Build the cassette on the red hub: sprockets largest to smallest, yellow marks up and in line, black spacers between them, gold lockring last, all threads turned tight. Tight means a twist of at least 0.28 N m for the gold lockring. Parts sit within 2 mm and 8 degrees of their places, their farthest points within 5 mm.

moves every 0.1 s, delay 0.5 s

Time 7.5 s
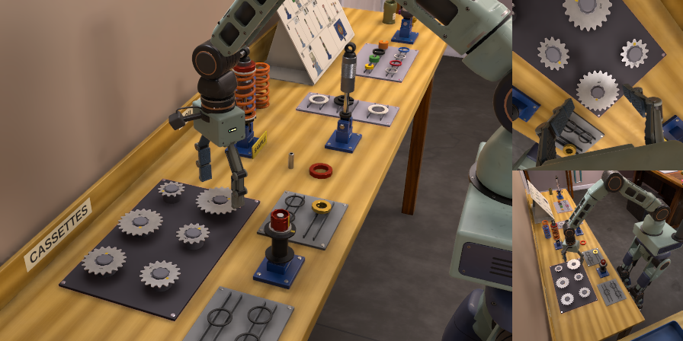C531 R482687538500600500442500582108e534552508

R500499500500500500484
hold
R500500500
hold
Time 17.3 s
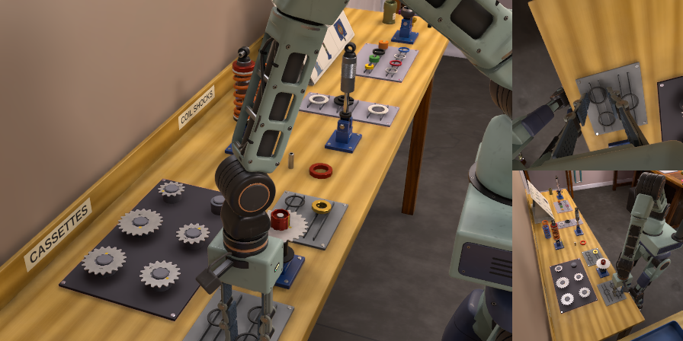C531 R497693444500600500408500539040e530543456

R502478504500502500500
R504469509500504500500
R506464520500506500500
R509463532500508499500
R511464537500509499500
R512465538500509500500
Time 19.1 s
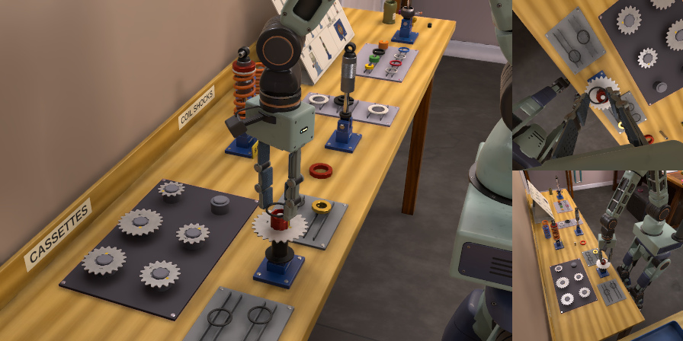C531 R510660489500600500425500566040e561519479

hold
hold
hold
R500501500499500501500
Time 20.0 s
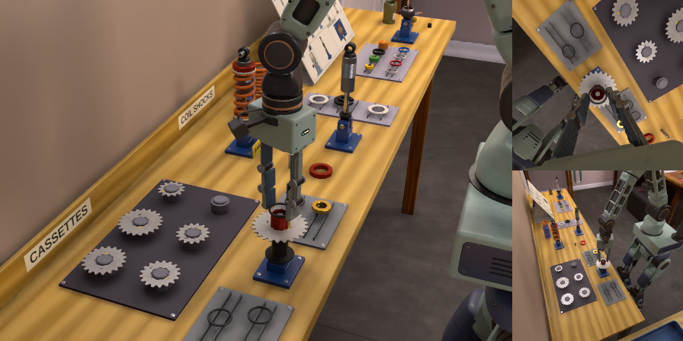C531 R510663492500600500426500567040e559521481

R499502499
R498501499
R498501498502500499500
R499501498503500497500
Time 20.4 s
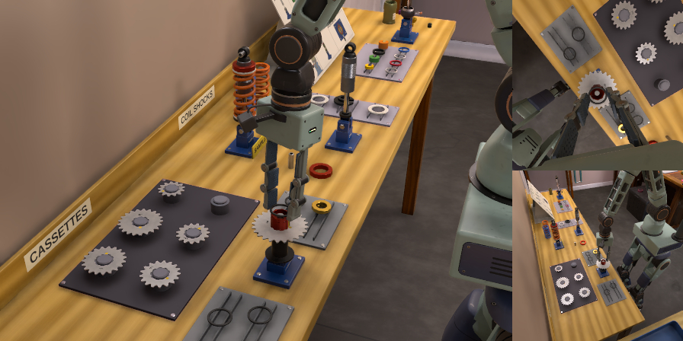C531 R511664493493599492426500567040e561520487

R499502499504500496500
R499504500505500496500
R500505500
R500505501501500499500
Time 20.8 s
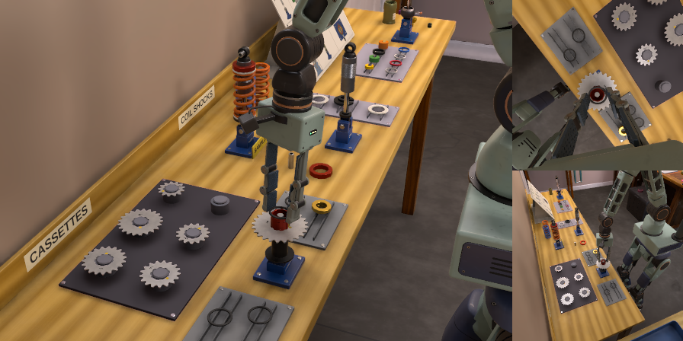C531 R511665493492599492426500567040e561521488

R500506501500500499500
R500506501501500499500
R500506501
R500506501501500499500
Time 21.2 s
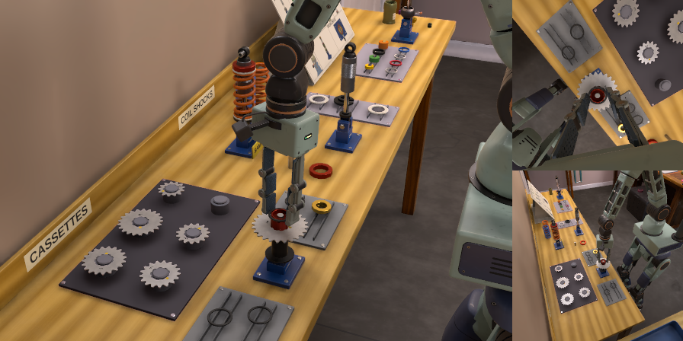C531 R511666492497600497426500567040e557522483

R500505501
R500503501
hold
hold
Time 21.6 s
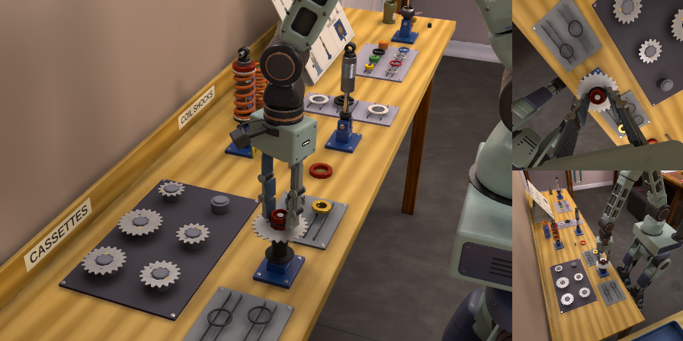C531 R511669492499600499426500567040e555523483

R500500500
hold
hold
hold
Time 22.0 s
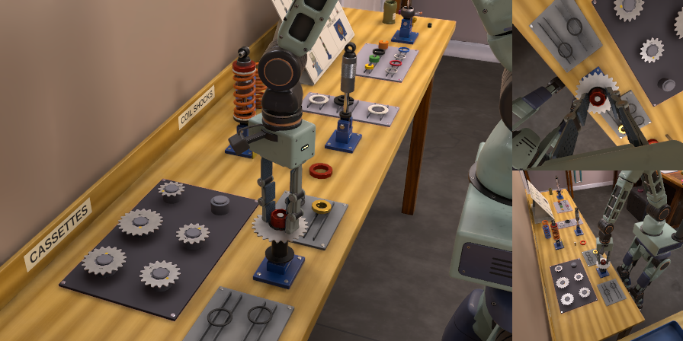C531 R511670492500600500426500567040e553524483

R500500500500500500510
R500500500500500500508
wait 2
R500499500500500500540
R500494501500500500540
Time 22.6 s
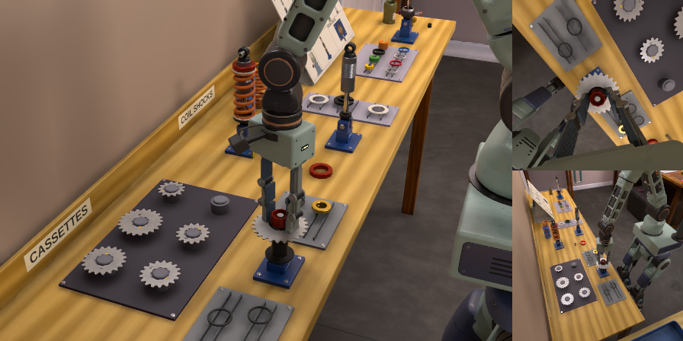C531 R511670492500600500426500567040e553524483

R498487501501500500540
R491479504501502500537
R480475508500504500500
R466486514499506500500
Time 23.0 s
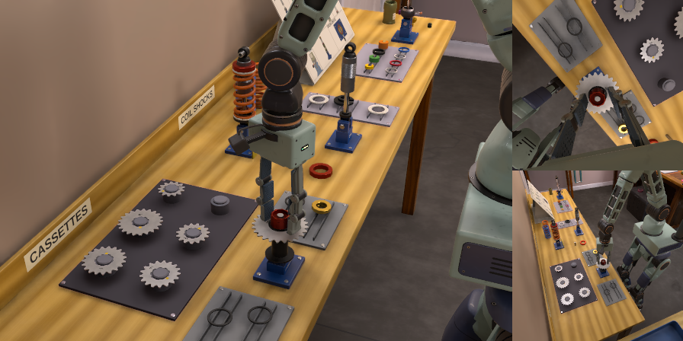C531 R511670492500600500426500567048e553524483

R455500519500507500500
R450509521500508500500
R449512521500508500500
R451514521501508500500
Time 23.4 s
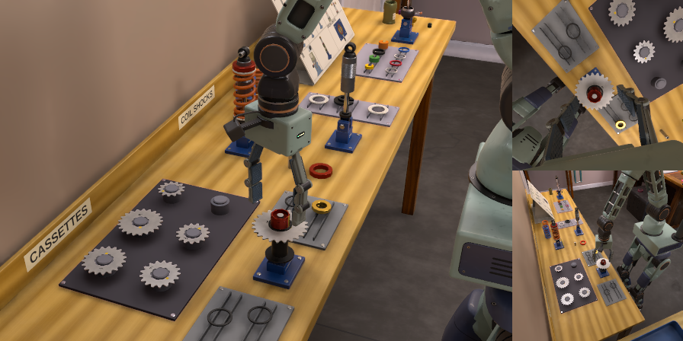C531 R508663494500600501428499569094e556522481

R451517521501508501500
R452518520500508501500
R452519520500508501500
R452519520501508501500
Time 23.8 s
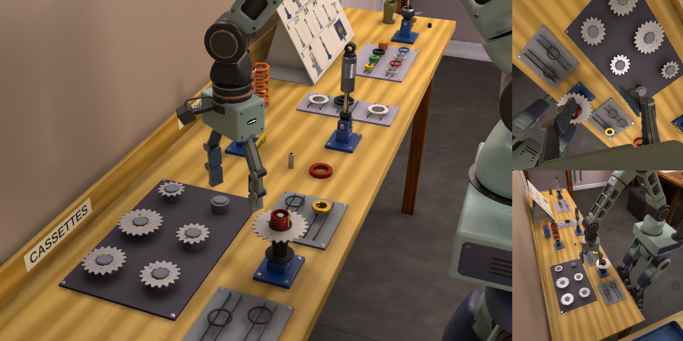C531 R488663501501600500436501576097e548528485

R453519519501508502500
R459521517501507502500
R467523515501506501500
R480523508
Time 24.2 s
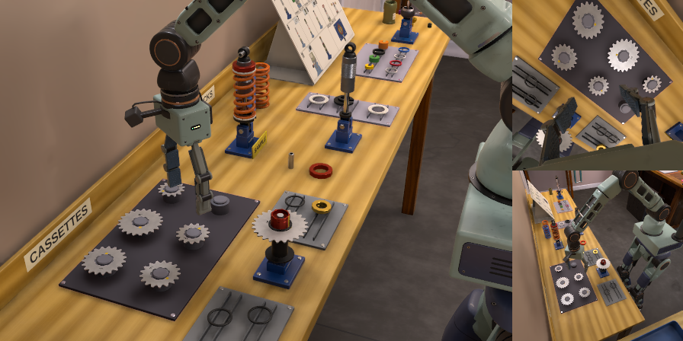C531 R466670510501600499446501584097e533543489

R492520503500501502500
R498511501
R500504501
R500501500501500500500
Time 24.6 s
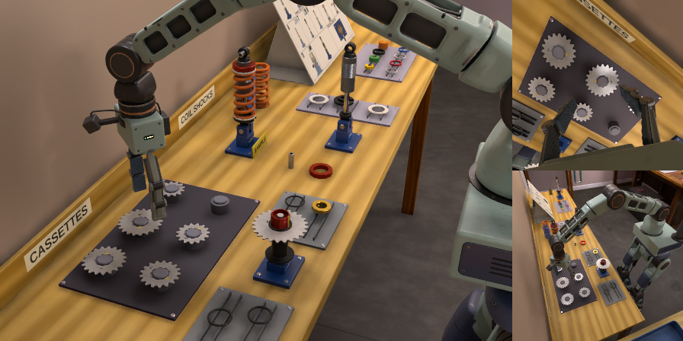C531 R447679518501600500455501590097e520564493

hold
hold
R500505500
R499510500
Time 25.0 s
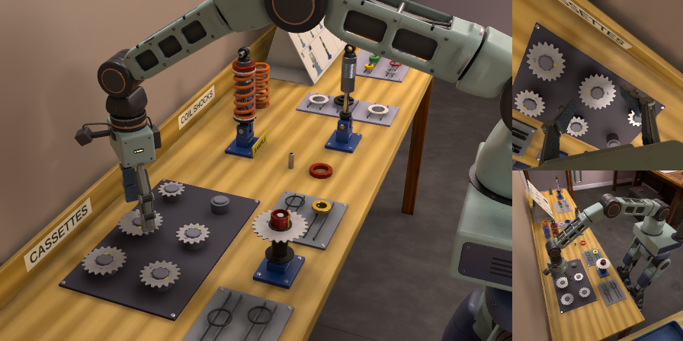C531 R444686519500600500457500590097e517574495

R499512500
R500509500
R500505500
R500502500
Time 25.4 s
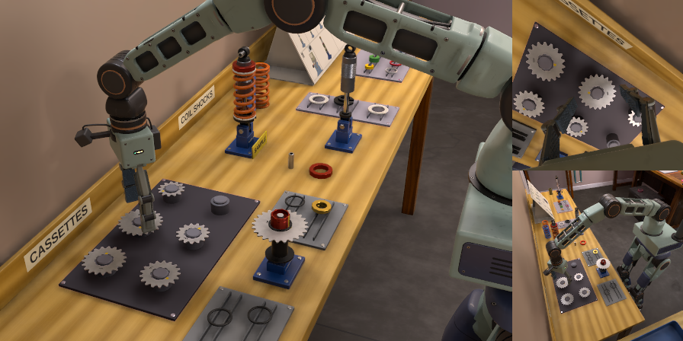C531 R444686519500600501457500590097e517574494

hold
R500500500500500500483
hold
hold
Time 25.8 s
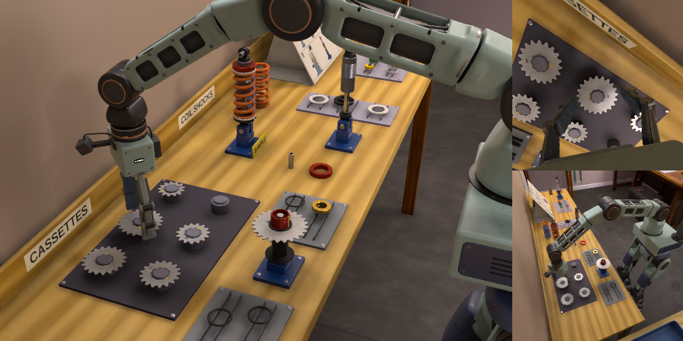C531 R444691519500600500457500590097e516577495

hold
hold
hold
hold
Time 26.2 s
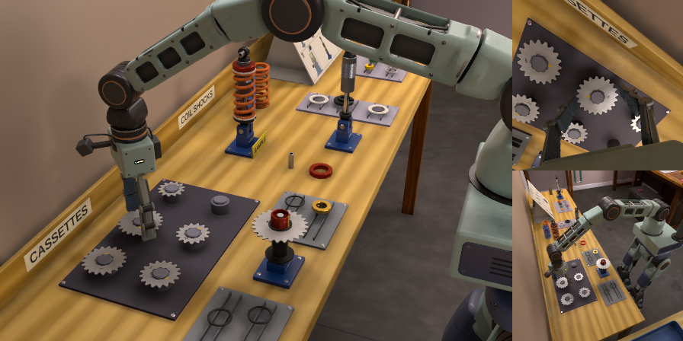C531 R444691519500600500457500591089e516577495

hold
R500494500
R501487499
R506477497500496500500
R514471494499491500500
R526472490499486500500
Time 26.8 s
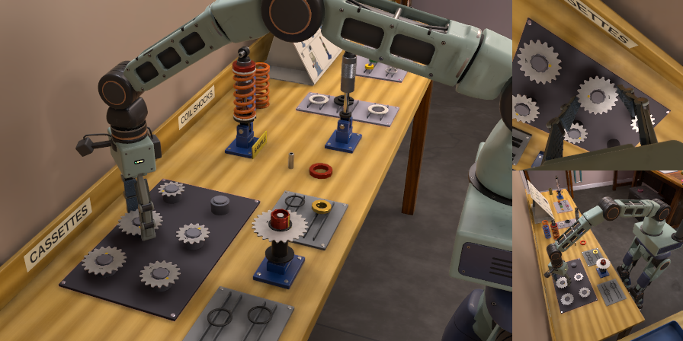C531 R444691519500600500457500591085e516578495

R536478486500483499500
R539481483500481499500
R540481483500481499500e524460493
R540481484499481499500e525463493
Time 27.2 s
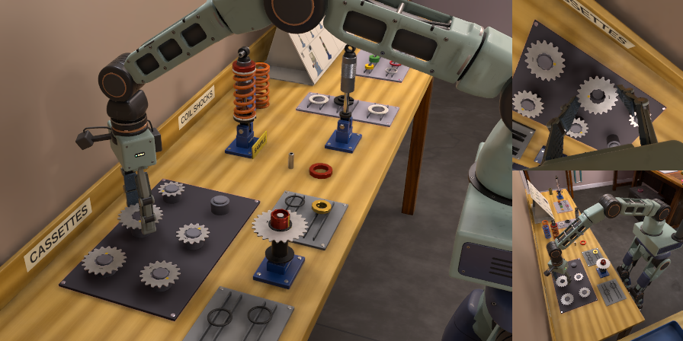C531 R445686519500600501455500589085e517572494

R540481483499481499500e527466495
R540482483500482499500e528469496
R541484483500482499500e529472495
R541486482499481498500
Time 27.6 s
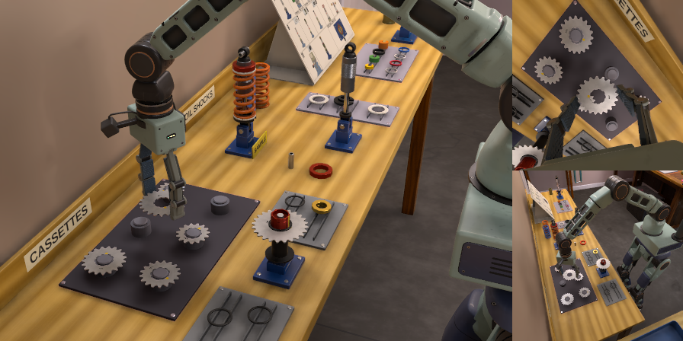C531 R458675513499600501435499576085e527552493

R542489482499481498500
R542493482500482499500
R542496482500482499500
R539499483499484499500
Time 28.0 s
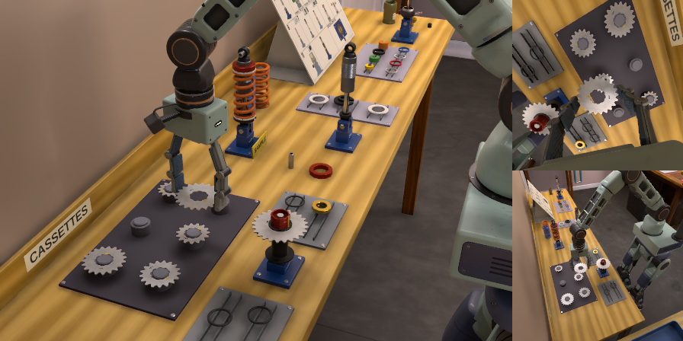C531 R476667506499600501416499554085e539536490

R534502486499488499500
R522507491500493499500
R511510495
R504508498
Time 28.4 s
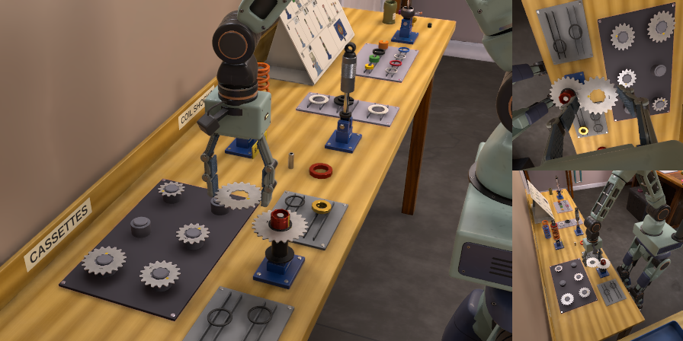C531 R495662498499600501404499527085e552526488

R501503500
R500501500
hold
hold
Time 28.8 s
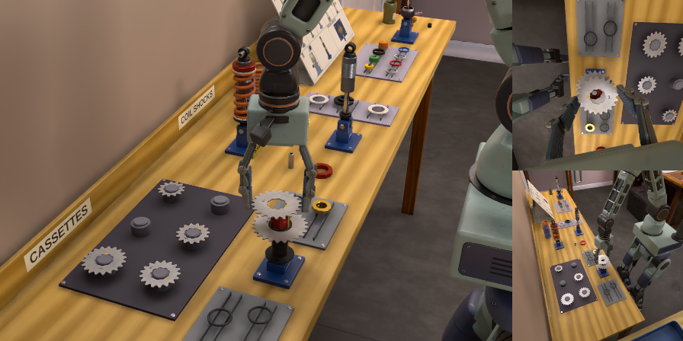C531 R510663493499600500400499509085e560521486

hold
hold
R500500501497500500500
R500502503492499501500
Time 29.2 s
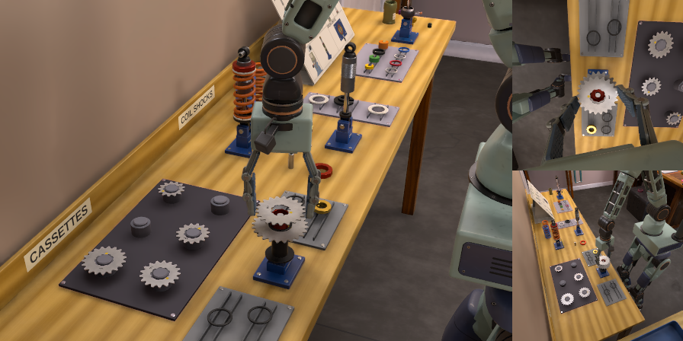C531 R511665492500600500400500509085e558522486

R500503504489499501500
R500503503490500501500
R500503501493500501500
R500502500
R501501498
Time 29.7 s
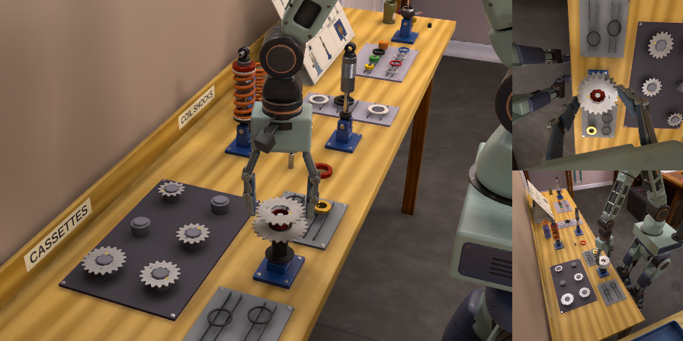C531 R511665492500600499400500509085e558522487

R501501497
R499501497
R499502497502500500500
R500502497505500499500
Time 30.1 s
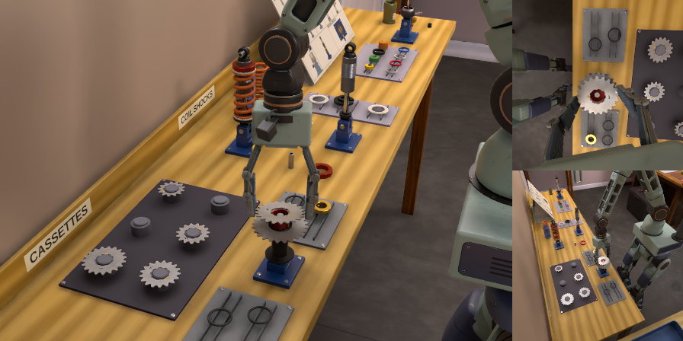C531 R510667494499599485400500508085e560524497

R500503497507500499500
R500505497509500499500
R500506499508500500500
R500504499504500500500
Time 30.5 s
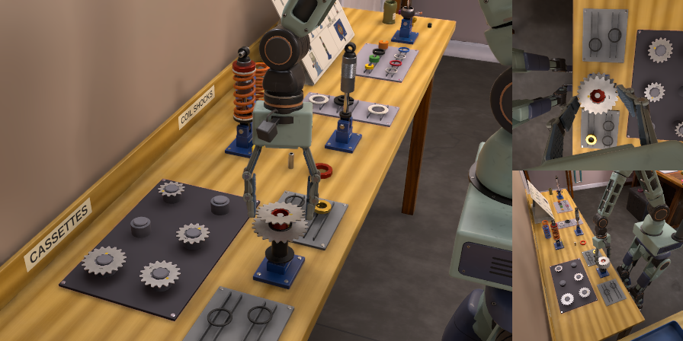C531 R510667493499599485400500508085e560524497

R500505500
R500506500
R500505500501500500500
R500504500
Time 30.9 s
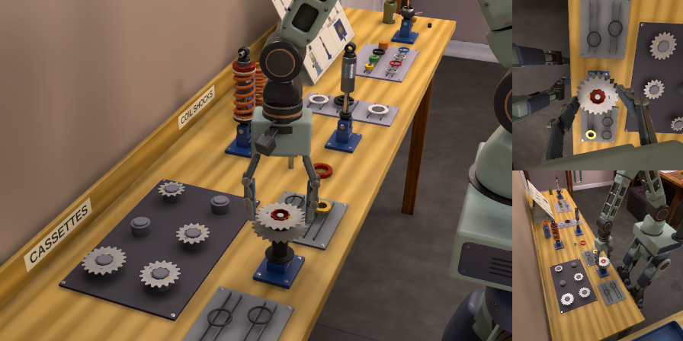C531 R510668492500600496400500508085e557523490

R500503500
hold
hold
R500500500
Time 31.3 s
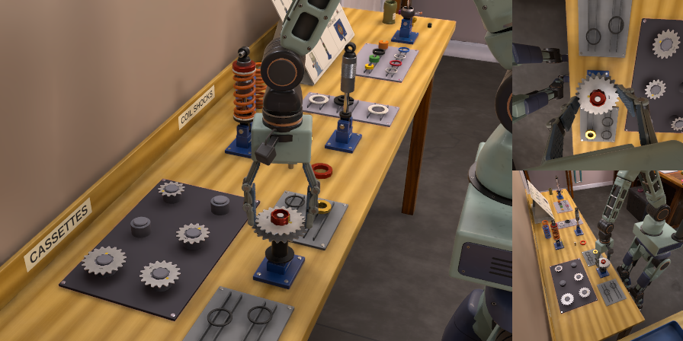C531 R511671492500600499400500508085e554524488

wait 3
R500500500500500500510
R500500500500500500508
hold
hold
R500498500
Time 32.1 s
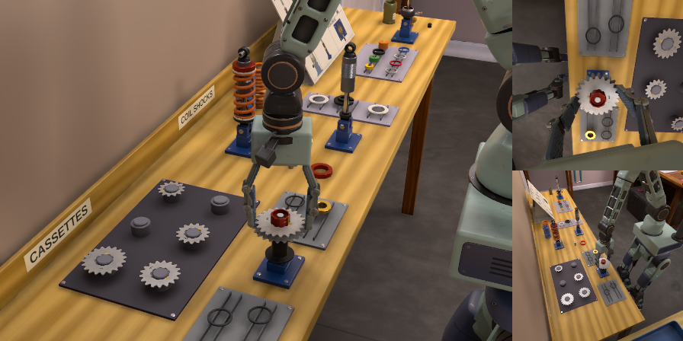C531 R511671492500600500400500508085e554525487

R500494500
R499487499500501500500
R496477495500502500500
R490474487500504500500
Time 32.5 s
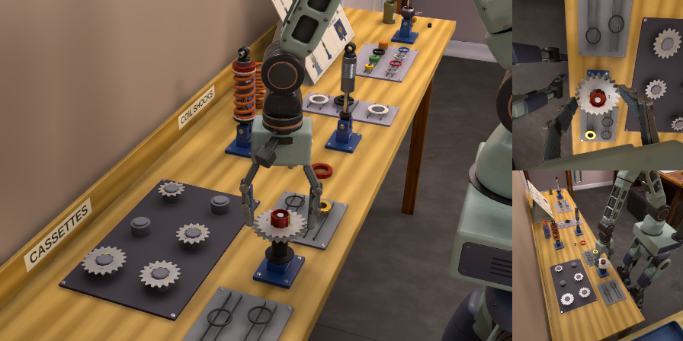C531 R511671492500600500400500508093e554525487

R481484474500506500500
R473497465500508500500
R470507462500508499500
R472513464500507500460
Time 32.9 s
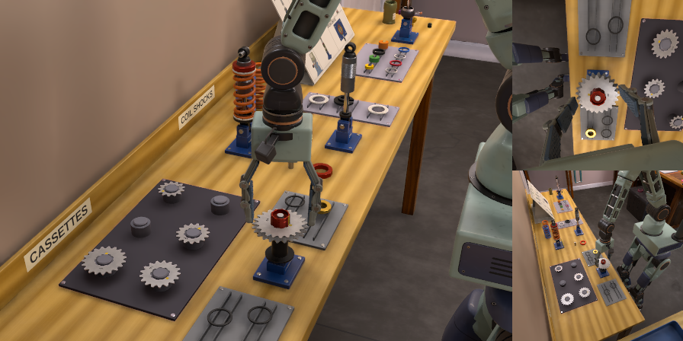C531 R511670492500600500400500508093e556523487

R474521466500507501460
R476528468499508501460
R478533472499508500465
R481534476500507501500
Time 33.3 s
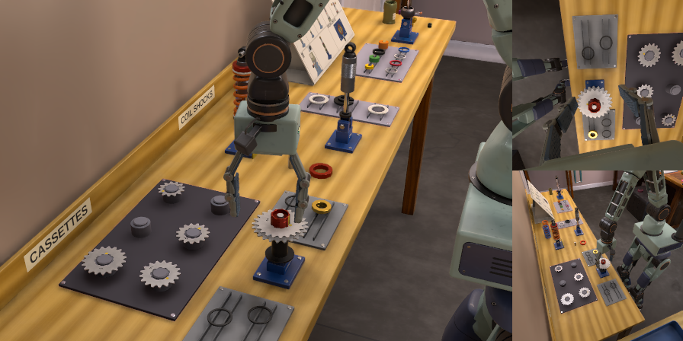C531 R503661482500600500402500517093e557522480

R486533482500506501500
R492529489500505501500
R496523495
R499515498
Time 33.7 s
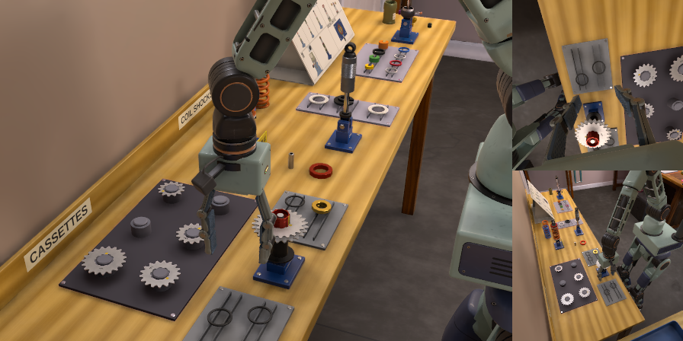C531 R492670466500600500404500529071e543529474

R501507500
R500502500
hold
R500500500
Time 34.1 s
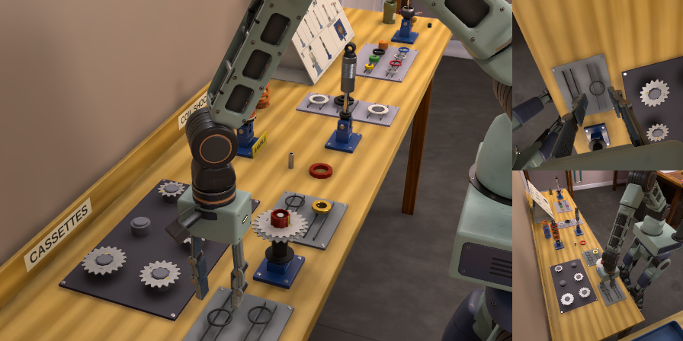C531 R485685458501600500407500538048e531540467

hold
hold
hold
R501505500
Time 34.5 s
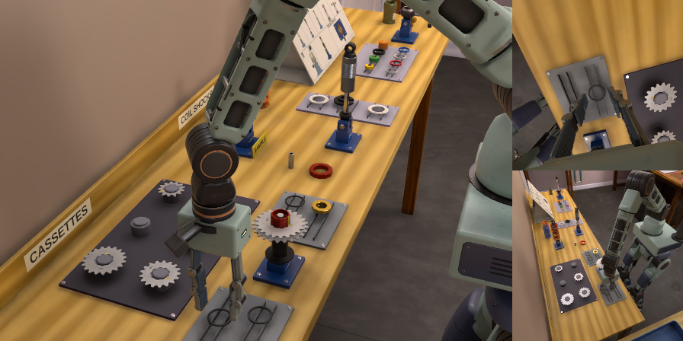C531 R485689458500600500408500538048e529543467

R502509500
R501510500
R500507500
R500504500
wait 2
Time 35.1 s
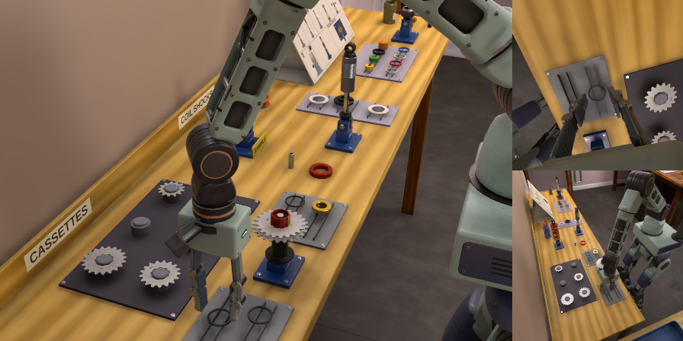C531 R485690458500600500408500538048e529544467

R500500501500500500488
hold
hold
hold
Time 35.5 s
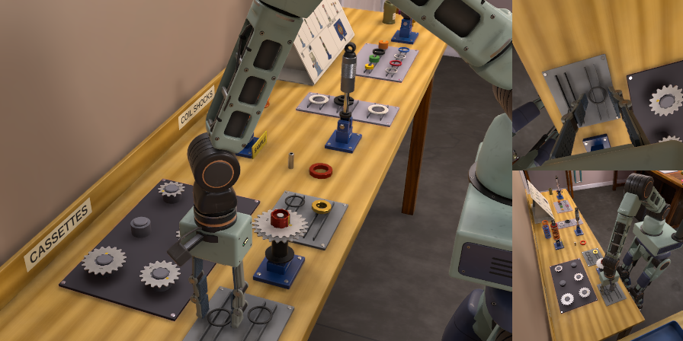C531 R486693458500600500408500538048e527546466

hold
hold
hold
hold
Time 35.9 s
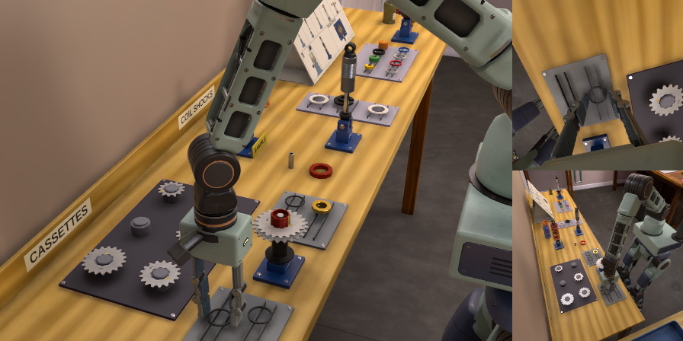C531 R486693458500600500408500538041e527546467

R500495500
R500489500
R501480501500502500500
R503471504500505500500
R509464512500508500500
R515461519499511500500
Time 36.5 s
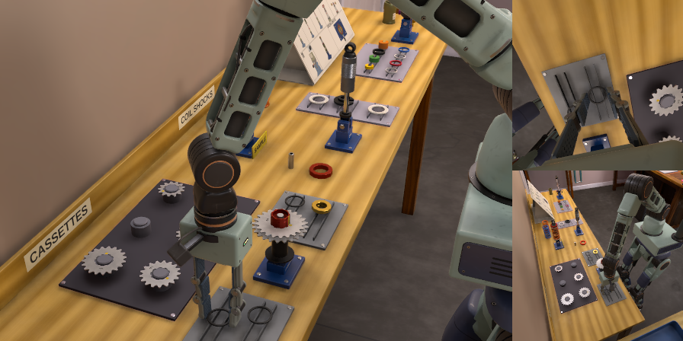C531 R486693458500600500408500538040e527546466

R518461524499512499500
R520463526500512499500
R523469529500512499500e532477505
R525475533500512499500e530481506
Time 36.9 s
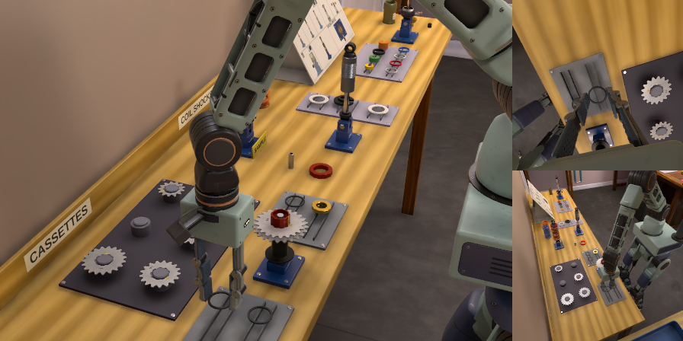C531 R487682459499600500410499543040e532540467

R526485537500511499500
R527493536500511499500
R524499532501509500500
R519502525501507500500
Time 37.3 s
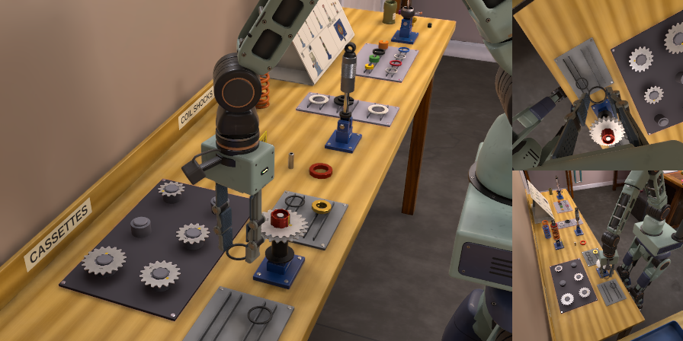C531 R495666470499600500419500558040e546527472

R512507516
R506510508
R502508503
R500503501
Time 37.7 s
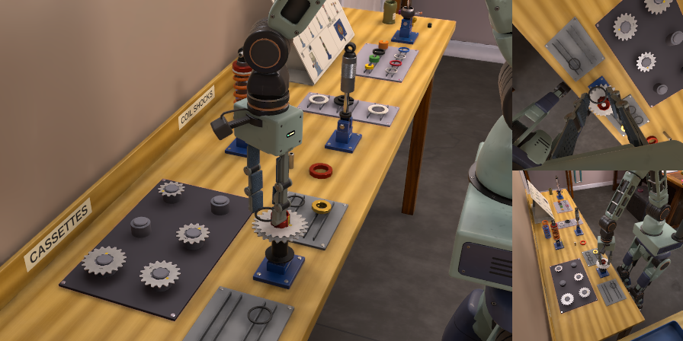C531 R506660486500600499430500572040e558520477

hold
hold
hold
hold
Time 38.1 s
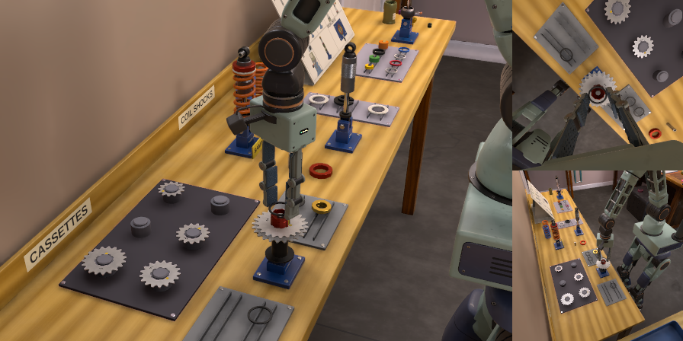C531 R511662492500600500433500575040e559520480

hold
R500501500498500502500
R502502501495500505500
R503503503493500507500
R502503503495500505500
R500503501
R499503499
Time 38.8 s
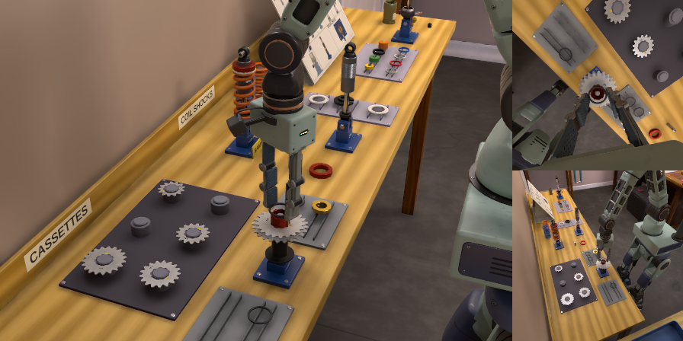C531 R511663492499600500433500574040e558520480

hold
R499501499501500499500
R498501498502500498500
R498502498503500497500
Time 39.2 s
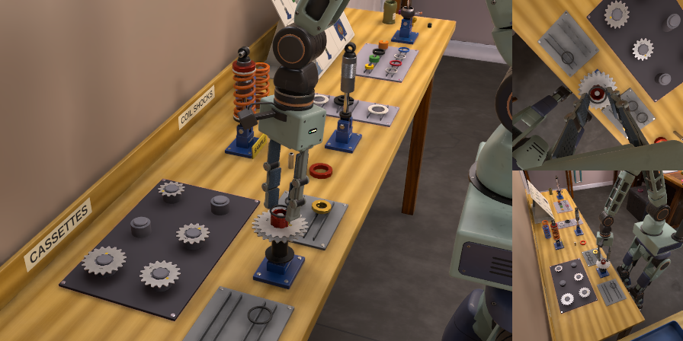C531 R511664493492599492433500575040e562520486

R499503499504500496500
R499504500504500496500
R499505500
R500506500501500499500
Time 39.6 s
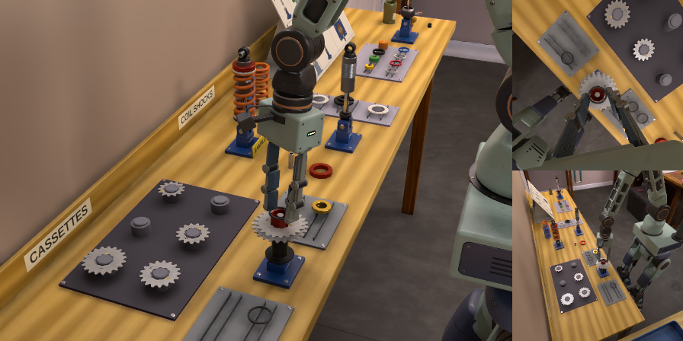C531 R511665493493600493433500574040e561520486

R500506500
R500506500501500499500
R500504500
R500502500
